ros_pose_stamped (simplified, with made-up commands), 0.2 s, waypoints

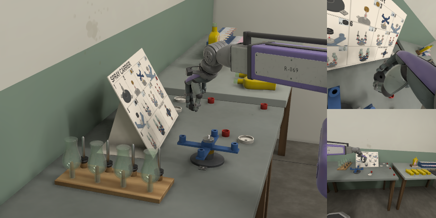R 563 -396 147, 1 0 -100, 67 -74 0, 24, tips 16 26 122, 24 64 123, 6 67 123, -8 28 64, -17 31 56. Base. Camera 166 1235 720, 28 -90 -33, -95 -30 2
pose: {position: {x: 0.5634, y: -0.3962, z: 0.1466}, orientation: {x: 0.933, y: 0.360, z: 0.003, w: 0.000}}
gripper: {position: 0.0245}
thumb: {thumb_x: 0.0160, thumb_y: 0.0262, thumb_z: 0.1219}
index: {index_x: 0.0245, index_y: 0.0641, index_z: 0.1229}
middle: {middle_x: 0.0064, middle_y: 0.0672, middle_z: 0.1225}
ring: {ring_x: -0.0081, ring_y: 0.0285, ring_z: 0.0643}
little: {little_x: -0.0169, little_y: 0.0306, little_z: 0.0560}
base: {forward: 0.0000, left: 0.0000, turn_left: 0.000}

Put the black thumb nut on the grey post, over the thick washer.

pose: {position: {x: 0.5635, y: -0.3961, z: 0.1471}, orientation: {x: 0.933, y: 0.360, z: 0.002, w: 0.000}}
gripper: {position: 0.0095}
thumb: {thumb_x: 0.0179, thumb_y: 0.0390, thumb_z: 0.1181}
index: {index_x: 0.0231, index_y: 0.0564, index_z: 0.1211}
middle: {middle_x: 0.0062, middle_y: 0.0615, middle_z: 0.1207}
ring: {ring_x: -0.0082, ring_y: 0.0286, ring_z: 0.0627}
little: {little_x: -0.0165, little_y: 0.0304, little_z: 0.0575}
base: {forward: -0.0001, left: -0.0001, turn_left: 0.000}
